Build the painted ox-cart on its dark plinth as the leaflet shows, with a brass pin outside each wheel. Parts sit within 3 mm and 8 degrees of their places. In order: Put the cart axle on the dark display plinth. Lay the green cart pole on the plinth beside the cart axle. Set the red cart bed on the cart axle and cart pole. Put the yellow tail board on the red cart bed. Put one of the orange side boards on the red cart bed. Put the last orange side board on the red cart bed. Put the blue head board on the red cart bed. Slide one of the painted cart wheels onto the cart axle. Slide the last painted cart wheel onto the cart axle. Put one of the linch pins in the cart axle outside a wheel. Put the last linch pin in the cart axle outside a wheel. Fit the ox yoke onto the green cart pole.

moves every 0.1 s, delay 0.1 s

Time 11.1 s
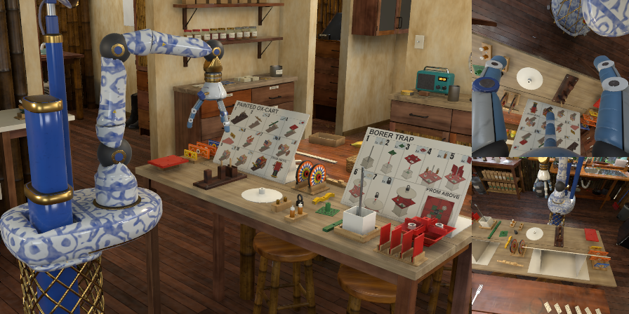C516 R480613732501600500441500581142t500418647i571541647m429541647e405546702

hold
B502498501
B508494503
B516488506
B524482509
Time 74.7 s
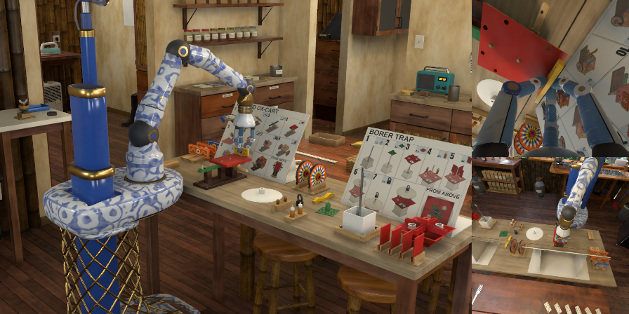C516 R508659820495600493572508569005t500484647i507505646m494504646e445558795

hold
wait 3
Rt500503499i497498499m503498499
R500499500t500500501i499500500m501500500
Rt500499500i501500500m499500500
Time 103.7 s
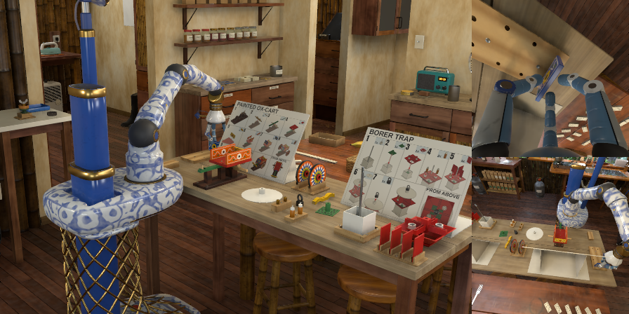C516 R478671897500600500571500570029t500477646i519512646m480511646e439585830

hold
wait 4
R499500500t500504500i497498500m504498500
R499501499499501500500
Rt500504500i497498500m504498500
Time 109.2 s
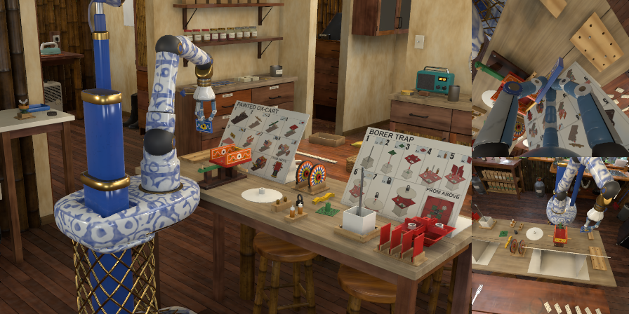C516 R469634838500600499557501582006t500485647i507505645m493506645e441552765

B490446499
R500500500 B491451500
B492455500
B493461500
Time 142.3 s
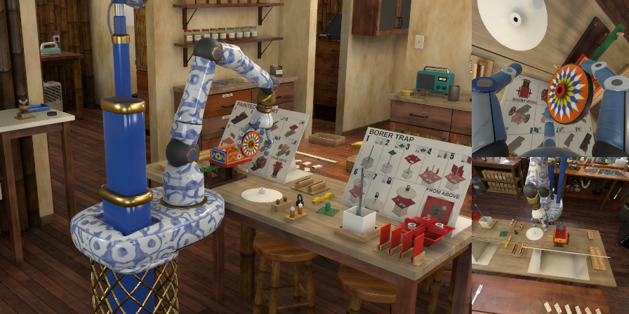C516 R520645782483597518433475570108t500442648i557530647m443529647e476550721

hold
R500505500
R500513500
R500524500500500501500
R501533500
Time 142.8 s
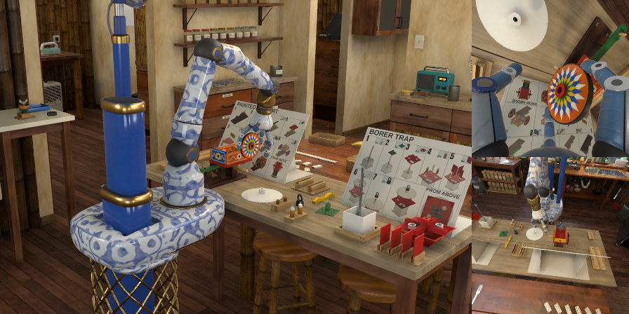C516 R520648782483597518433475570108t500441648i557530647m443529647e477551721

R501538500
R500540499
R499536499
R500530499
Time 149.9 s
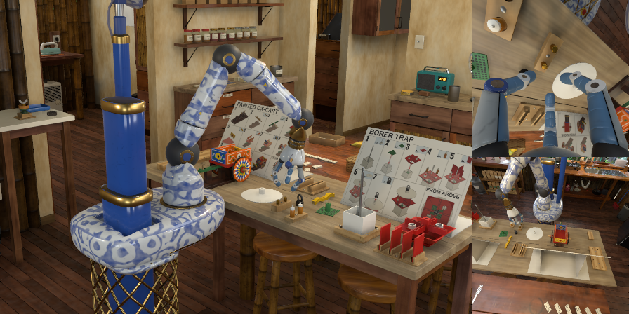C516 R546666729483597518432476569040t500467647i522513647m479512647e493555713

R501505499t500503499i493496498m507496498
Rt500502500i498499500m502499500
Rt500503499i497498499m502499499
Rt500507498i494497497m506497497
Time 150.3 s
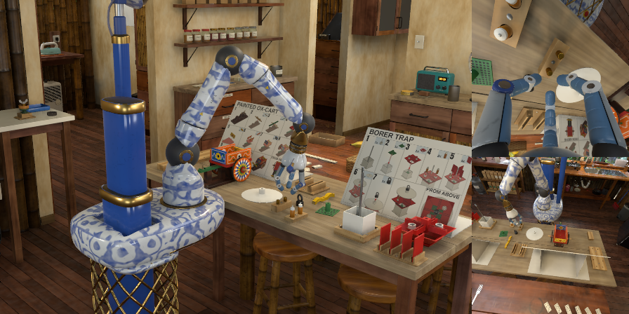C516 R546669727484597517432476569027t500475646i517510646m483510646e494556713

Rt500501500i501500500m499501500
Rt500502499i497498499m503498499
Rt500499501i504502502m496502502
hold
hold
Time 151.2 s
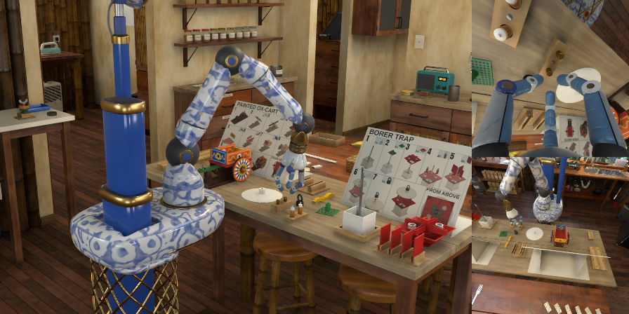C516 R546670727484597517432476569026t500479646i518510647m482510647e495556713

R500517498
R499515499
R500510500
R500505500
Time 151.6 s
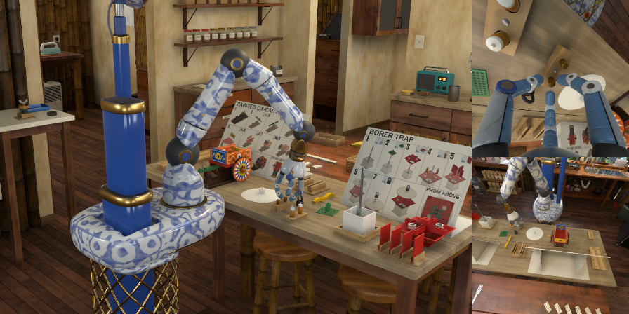C516 R546676726483597517432476569026t500479646i518510647m482510647e499558713

hold
hold
R500500500
hold
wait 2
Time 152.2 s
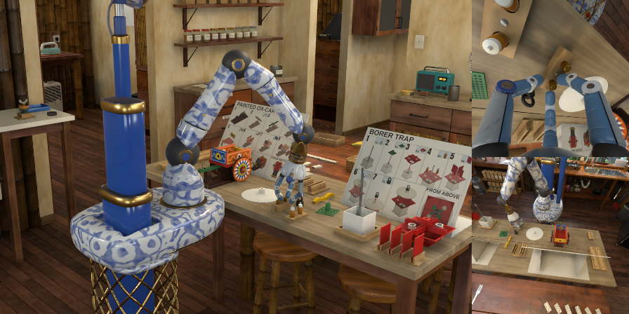C516 R546678726483597517432476569026t500479646i518510647m482510647e500559713

Rt500504500i495497500m504498500
hold
R501500499t500504500i495497500m504498500
Rt500504500i495497500m505497500
R500500500t500504500i495497500
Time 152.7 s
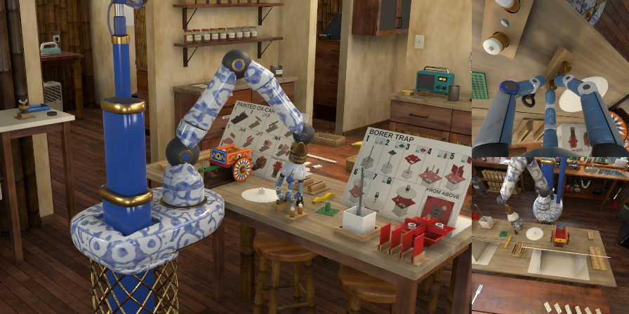C516 R546678726483597517432476569017t500483646i514508647m486508647e500559713

Rt500504501i497498500m502499500
Rt500504500i499500499m500500499
Rt500505500
Rt500506500
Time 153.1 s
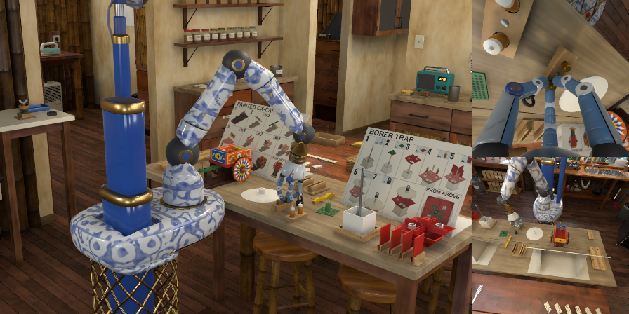C516 R546678726483597517432476569011t500488647i512506647m486507647e500559713

Rt500505500
Rt500505500
Rt500502498i495497498m505498498
Ri494497497
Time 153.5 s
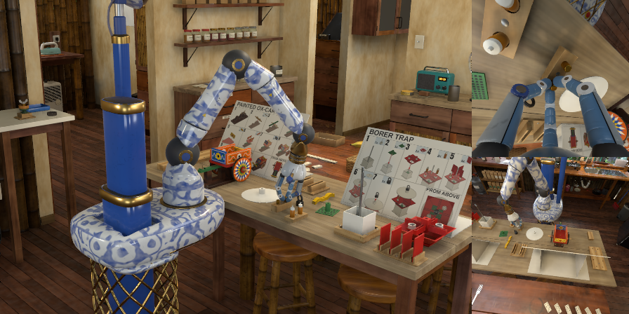C516 R546678726483597517432476569008t500494647i512507647m486508647e500559713

Rt500502498i493496497m507497497
Ri494498498m506497498
hold
hold
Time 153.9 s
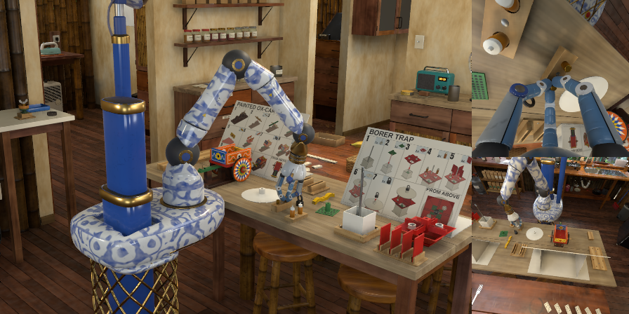C516 R546678726483597517432476569006t500494646i511505647m487507647e500559713

hold
R500494500
R500487500
R500480500
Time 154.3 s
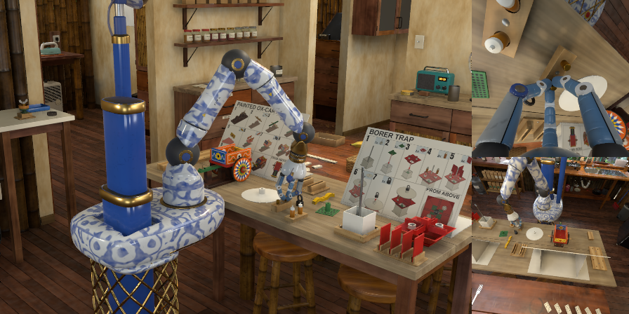C516 R546676726483597517432476569006t500494646i511505647m487506647e499559713

R499477501
R496480506
R493483514
R485486527
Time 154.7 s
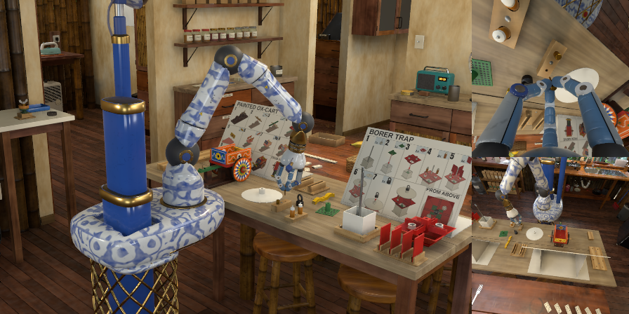C516 R545667728483597517432476569006t500494646i511505647m487506647e494555712

R478488539
R473488549
R471489553
R470490554
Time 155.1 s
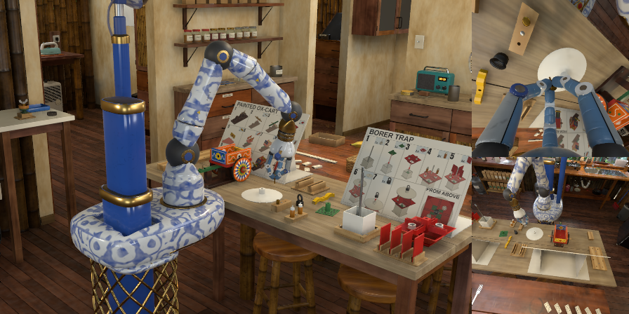C516 R536662745483597517432476569006t500494646i511505647m487506647e486552715

R469491555
R469492556501501500500
R469492556
R471494552
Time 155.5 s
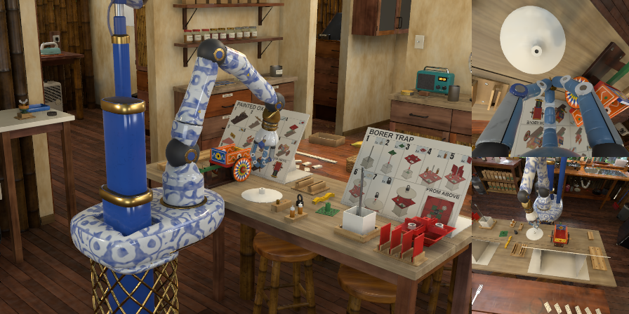C516 R523658769484597517432477570006t500494646i511505647m487506647e480551719

R474498546
R479502538
R485506528t500501500i493499498m506497497
R492508516
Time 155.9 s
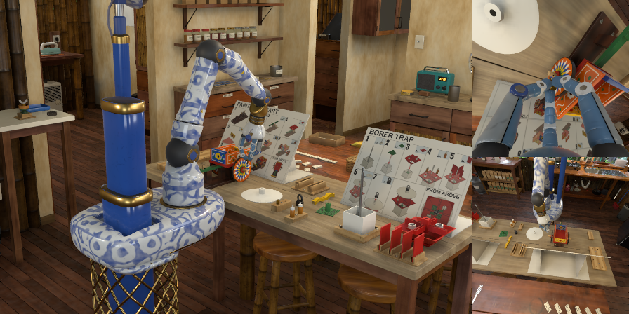C516 R513658788484597517433476570006t500494646i511505647m487506647e478552725

R497509506
Rt500502499i494499497
R500502500m507498497
hold
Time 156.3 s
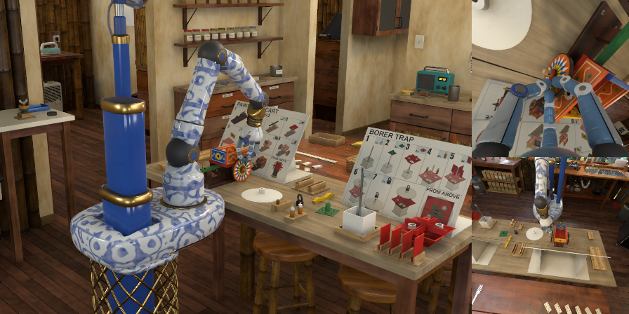C516 R511661791483597518433476570006t500493646i511505647m486506647e480554728

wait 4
R500500500
R500501500
R500503501500500501500
R500505501
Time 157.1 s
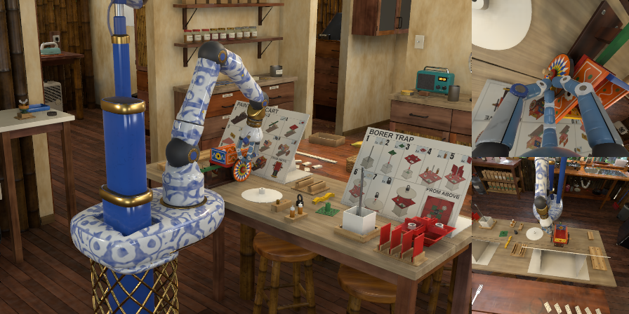C516 R511661791483597518433476570006t500493646i511506647m486506647e480554728

R500505501500500501500
R500505501
R500505500
R500506500
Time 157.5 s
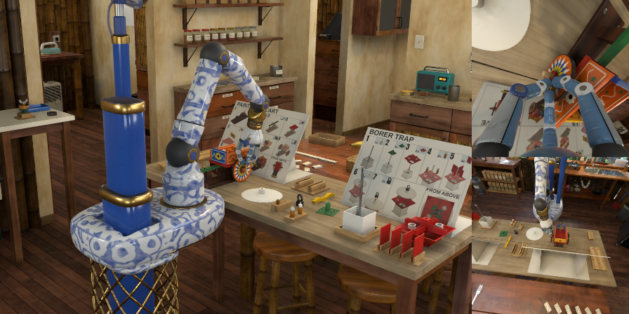C516 R511664791482597518433475570006t500493646i511506647m486506647e481555730

R500506500
R500506500i494498497m507499497
R500505500
R500505500
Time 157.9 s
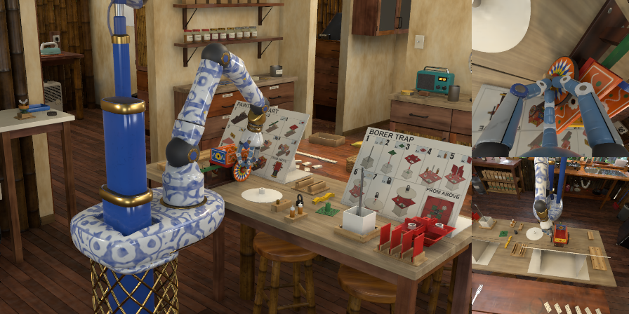C516 R511666791482597518433475570006t500493646i511505647m487506647e482555731

R500505500
R500504500
hold
hold
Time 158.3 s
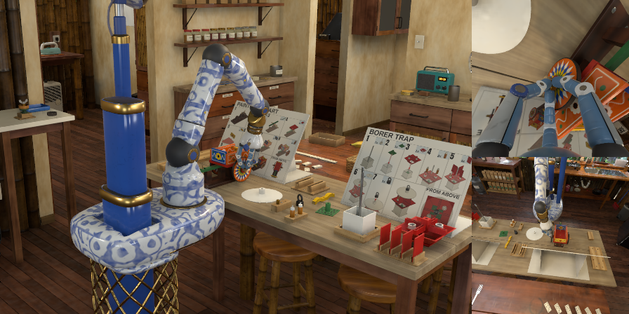C516 R511668791482597518433475570006t500494646i511505647m487506646e483556731

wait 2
Rt500501500i497499499m504499499
R501500499t500499500i499500500m501500500
Ri501501500m499501500
R501499499t500498500i501501500m499501500
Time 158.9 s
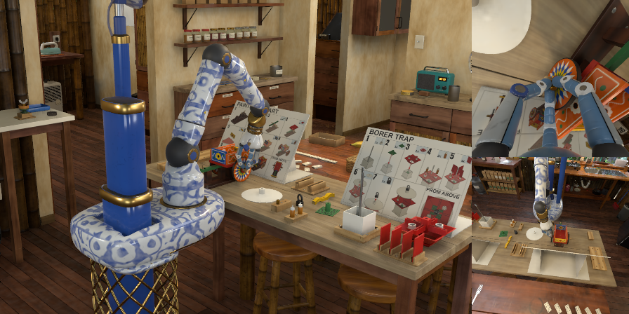C516 R511668791482597518433475570007t500493646i511506647m486506647e483556731

R501494498t500497500i502501500m498501500
R502489497t500497500i502501500m498501500
R504483496t500492500i504503499m496503499
R505479496t500492500i502502499m498502499
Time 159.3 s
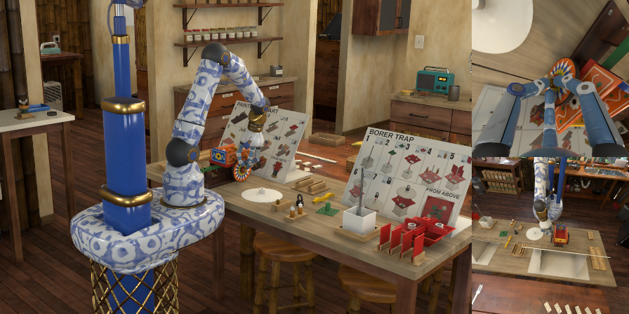C516 R512665790482597518433475570013t500490646i514507647m484508647e482555730

R505482496m500501500
R503488498m502500500
R501495499
hold
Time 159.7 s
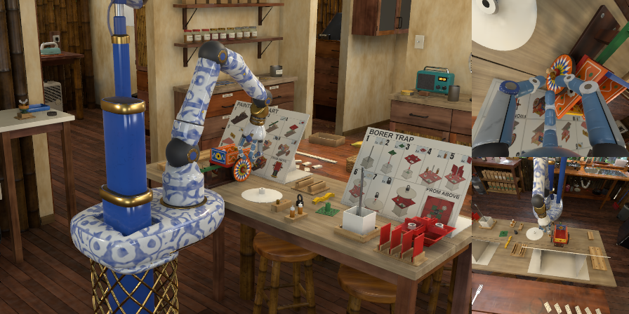C516 R514658789482597518433475570020t500482646i515509646m483509646e480553727

hold
hold
R501500497499504501500t500496500i503502500m497502500
R503500493497508501500
R505500488495515501500
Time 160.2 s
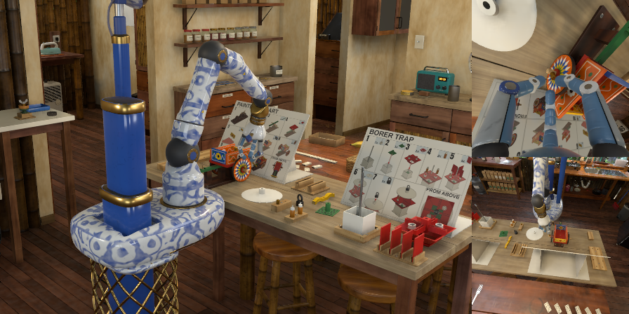C516 R514658788482597518435475571021t500481646i516509646m484509646e480553727

R506501482493523501500
R507501476492529500500
R509501473491533500500
R510501473491535500500
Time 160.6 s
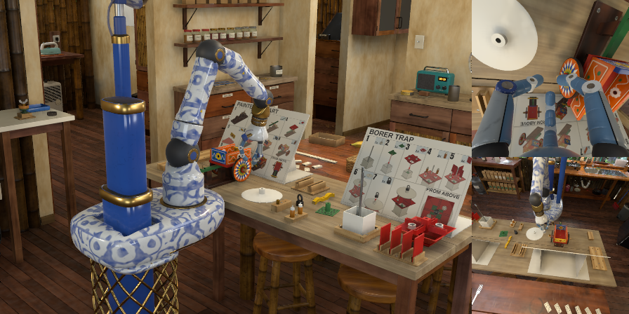C516 R516659781486598514461482590027t500478646i518510646m481511646e478552725

R509502472491536500500
R509501472491536499500
R509501472492536499500
R510502472493536498500
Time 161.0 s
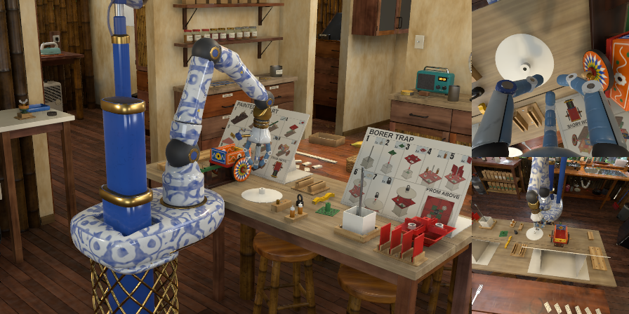C516 R520660768491599508512493599027t500478646i518510646m481511646e475550722

R510502472493536497500
R509501471494537497500
R509501471495537496500
R510502472495536495500
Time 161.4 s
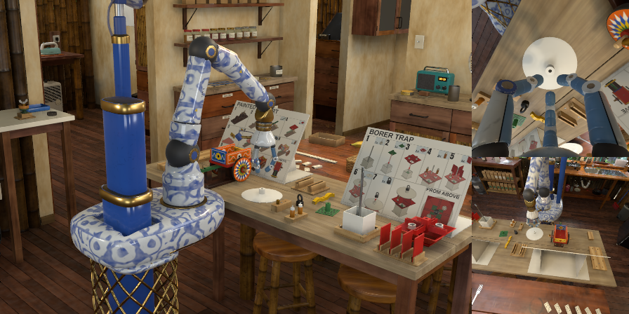C516 R524660756497600502562500579027t500478646i518510646m481511646e472549719

R510502473495536495500
R509502473496536495500
R509502472497536494500
R509503472498536493500
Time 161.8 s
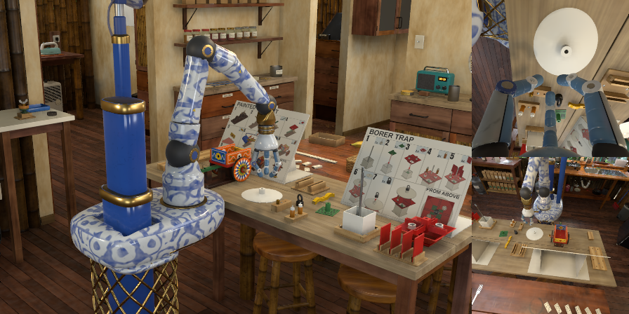C516 R529661744503600496593499536027t500478646i518510646m481511646e471548716

R509503473498536493500
R509504474498536493500
R509505475499535492500
R508506477500533491500e499500503
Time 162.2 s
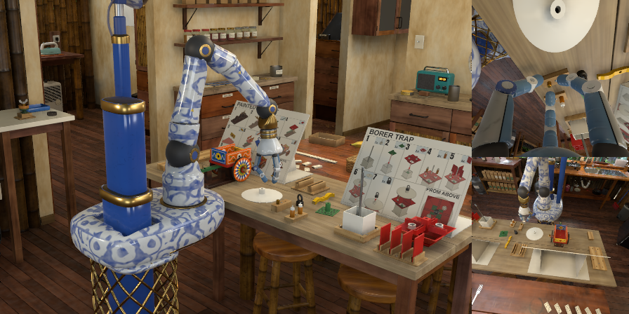C516 R532663732509599490598489482027t500478646i518510646m481511646e470548714

R506506479500530492500
R505507485500525493500
R504509489500521494500
R502509495500514496500
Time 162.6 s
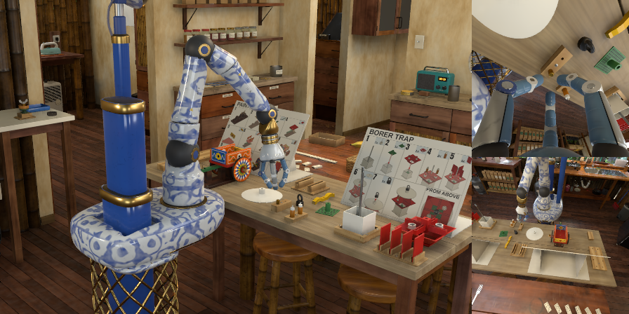C516 R535666723514598485579480442027t500478646i518510646m481511646e470548715

R500507499500508497500
R500504500
hold
R500500499500500500500
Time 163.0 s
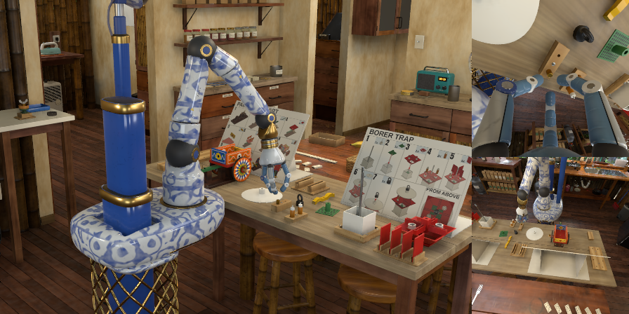C516 R536669721516597483569476431027t500478646i518510646m481511646e472549718

hold
hold
hold
hold
R500505501
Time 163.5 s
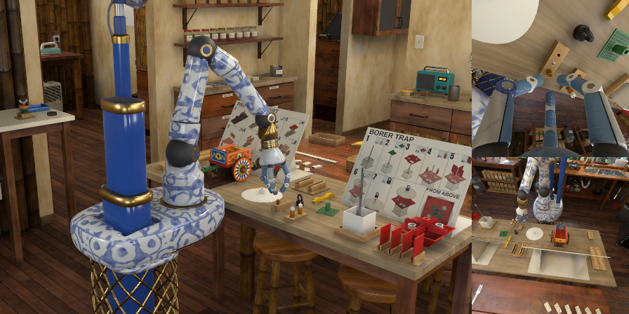C516 R536669721516597483569476431027t500478646i518510646m481511646e472549718

R501510502500501499500
R501515502
R500517501
R500515500
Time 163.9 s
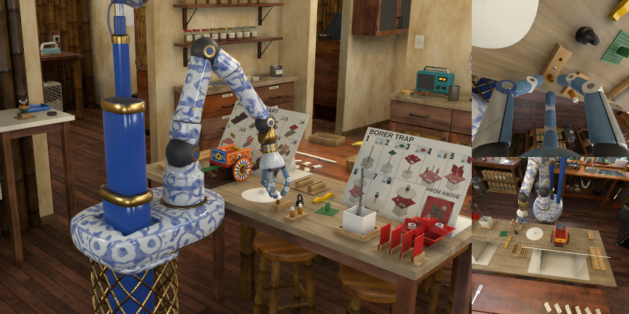C516 R536674722517597483568476431027t500478646i518510646m481511646e474550722

R500510500500500500500
hold
R499501500
hold
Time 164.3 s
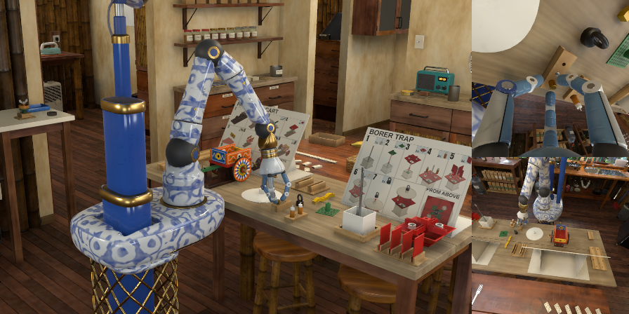C516 R536677722517597483568476431027t500478646i518510646m481511646e477552726

R500500500
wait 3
R500501500t500505500i496498500m504498500
hold
Rt500505500i496498500m504498500
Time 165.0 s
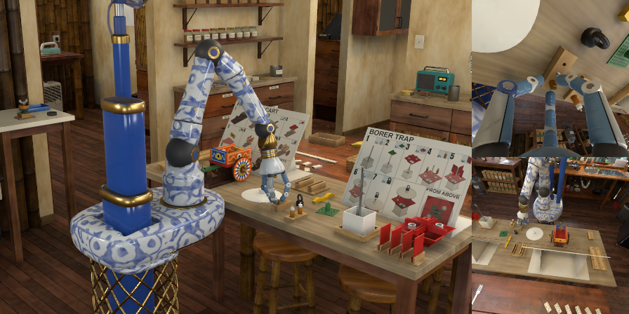C516 R536678722517597483568476431023t500481646i517510646m483510646e477552726

R500500499t500505500i496497500m504498500
Rt500505500i496498500m504498500
R500500500t500505500i496497500m504498500
Rt500505500i499500500m500499500
